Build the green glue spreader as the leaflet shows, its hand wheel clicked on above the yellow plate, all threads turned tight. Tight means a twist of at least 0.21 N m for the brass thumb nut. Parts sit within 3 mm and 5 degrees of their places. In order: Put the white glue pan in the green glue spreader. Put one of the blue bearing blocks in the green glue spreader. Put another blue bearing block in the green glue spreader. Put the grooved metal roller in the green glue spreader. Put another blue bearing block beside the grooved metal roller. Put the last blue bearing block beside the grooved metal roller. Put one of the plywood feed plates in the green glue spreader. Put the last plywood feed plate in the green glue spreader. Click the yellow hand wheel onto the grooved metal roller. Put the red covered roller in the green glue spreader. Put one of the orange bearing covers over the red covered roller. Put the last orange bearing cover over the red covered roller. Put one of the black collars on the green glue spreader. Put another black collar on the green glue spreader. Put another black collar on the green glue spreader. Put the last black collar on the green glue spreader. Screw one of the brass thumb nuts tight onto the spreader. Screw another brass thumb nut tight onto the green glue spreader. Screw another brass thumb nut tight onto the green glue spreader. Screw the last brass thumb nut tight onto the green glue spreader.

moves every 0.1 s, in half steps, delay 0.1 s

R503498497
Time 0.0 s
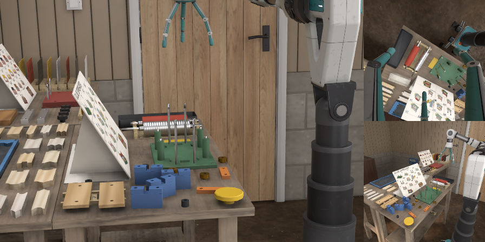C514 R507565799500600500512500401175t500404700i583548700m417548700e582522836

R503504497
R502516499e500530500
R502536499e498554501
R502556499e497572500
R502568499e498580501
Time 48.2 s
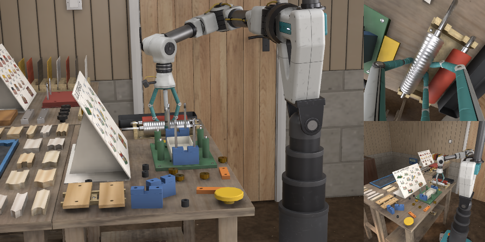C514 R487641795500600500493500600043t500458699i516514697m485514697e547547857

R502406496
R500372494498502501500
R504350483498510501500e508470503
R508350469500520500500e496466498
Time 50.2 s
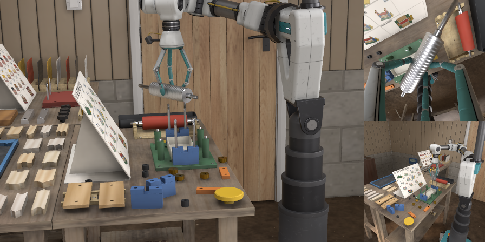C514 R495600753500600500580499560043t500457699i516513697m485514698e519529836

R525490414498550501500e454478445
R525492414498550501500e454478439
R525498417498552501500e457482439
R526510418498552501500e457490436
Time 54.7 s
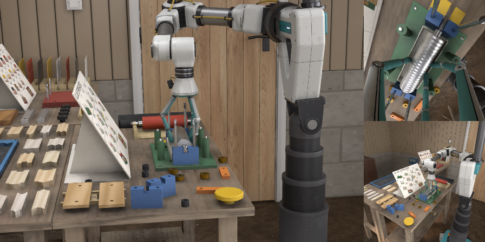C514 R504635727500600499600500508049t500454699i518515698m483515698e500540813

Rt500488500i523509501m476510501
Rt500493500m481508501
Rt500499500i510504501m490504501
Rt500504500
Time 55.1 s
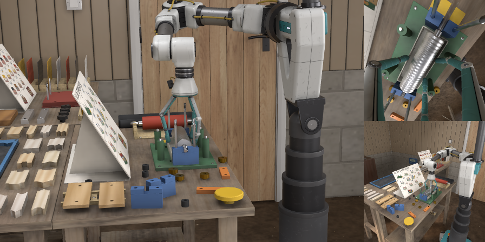C514 R504635727500600499600500508086t500444699i539523699m460524699e500540813

Rt500504500
Rt500504500m500499500
Rt500504500
Rt500505500
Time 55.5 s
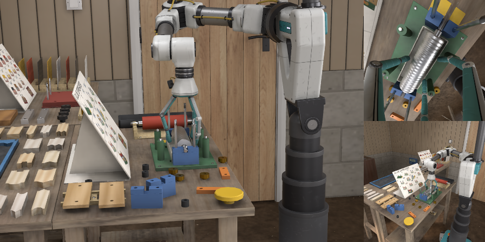C514 R504635727500600499600500508085t500449699i541524700m459524700e500540813

Rt500503500
R502498499
hold
hold
R502500499
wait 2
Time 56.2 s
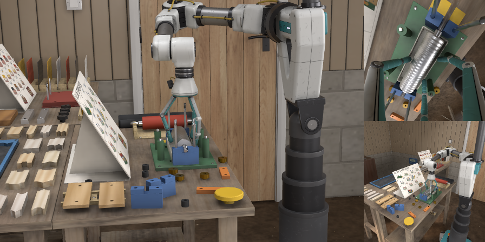C514 R504635727500600499600500508082t500452699i541524700m459524700e500540813

R502474499
R500446497500496500500t500503500i498498500m502499500
R496412495500478500500t500508500i493495500m507496500e511454509
R493392492500454500500t500512500i490494500m510494500
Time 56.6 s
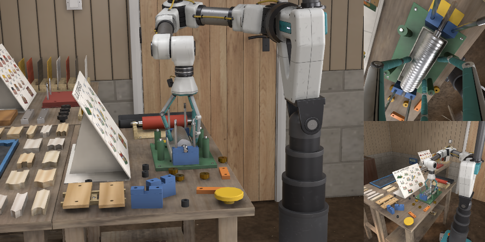C514 R504631727500600499600500509079t500454699i540523700m460523700e501537814

R491386492500432500500t500512500i489494500m510494500
R492388488500416500500t500511500i490494500m510494500
R495402483501408502500t500506499i492495498m508496498
R497416473501406502500t500501500i499499500m501499500
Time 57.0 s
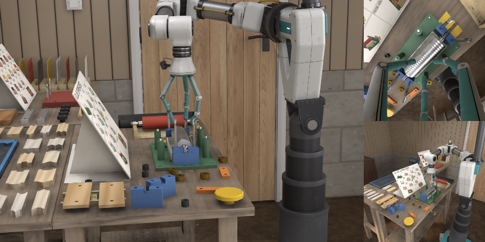C514 R502614726500600499591500542049t500469699i527515700m473516700e502529814

R497434457501404502500t500501500i498499500m502499500e489472467
R497450442501404502500t500511498i487493497m512493497
R495468425501404502500t500501500i499500500m501499500
R496482410500404500500t500498501m498501501
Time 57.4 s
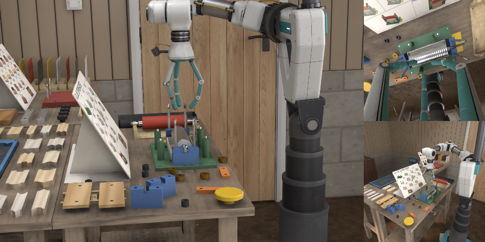C514 R501604720500600500558501581031t500476698i518510698m481511697e499525806

R493494402500404500500
R492502400500404500500
R492508400498404501500
R492514400498406501500e476518409
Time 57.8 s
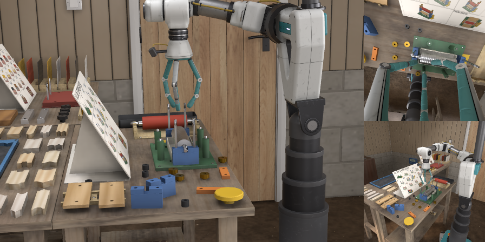C514 R500603705500600500511500599043t500471700i524514699m476514699e494527792

R492520400498406501500e480518411
R492524400498404501500
R492532403498404501500
R490536404498404501500
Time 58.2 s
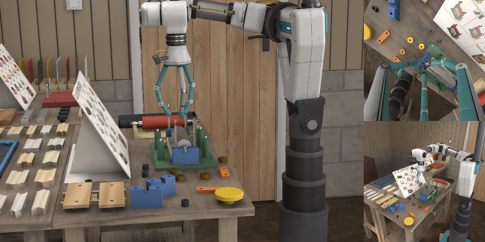C514 R498607690501600500461500592044t500471700i524514699m476514699e491530776

R490538404498404501500
R490538404500404503500
R490540404500404503500
R490540404498404501500
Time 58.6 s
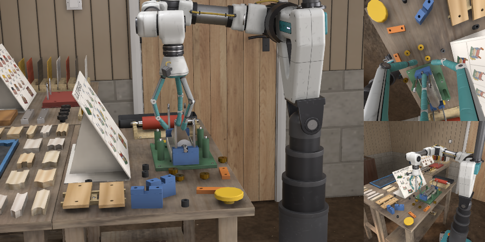C514 R496613675501600500420501561044t500471700i524514699m476514699e490535762

R488542404498404501500
R488540404498404501500
R489540403498404501500
R490540404498404501500
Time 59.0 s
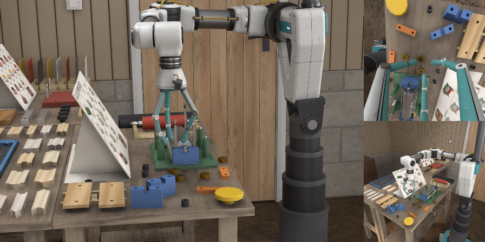C514 R494619661501600500401501514044t500471700i524514699m476514699e491541748

R489540406498406501500
R490540410498410501500
R491534420498422501500
R494530436498436501500
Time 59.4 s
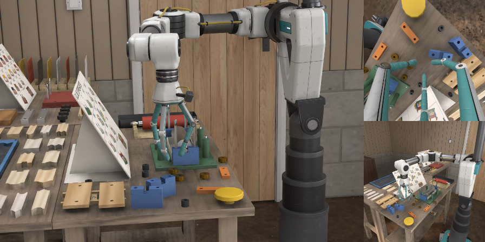C514 R492626646501600500406501465044t500471700i524514699m476514699e495546734

R496526456500456503500
R497524473500472503500
hold
R502510493
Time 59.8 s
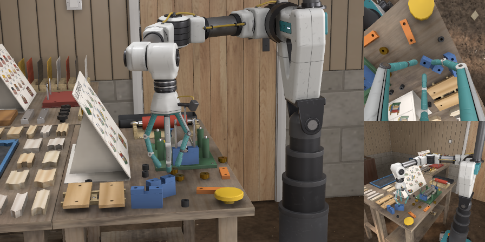C514 R491630639500600500418501443044t500471700i524514699m476514699e498548728

hold
hold
hold
hold
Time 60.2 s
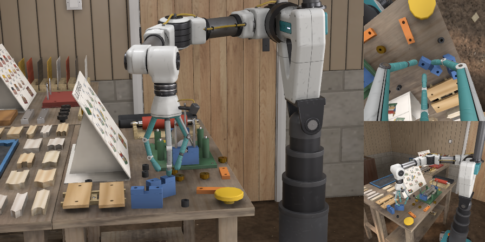C514 R491631639500600500419500442044t500471700i524514699m476514699e498549727

R503512500500498500500
R501526502
R501540502
R501540502
R503530500
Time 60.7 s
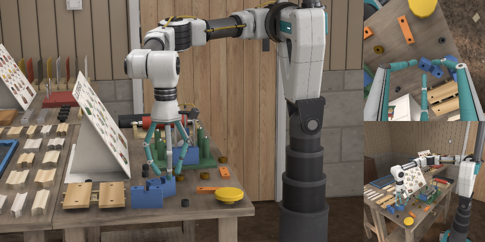C514 R491636639500600500419500441044t500471700i524514699m476514699e498551727

hold
hold
Rt500503500i498499500m502499500
Rt500509500i493496500m507496500
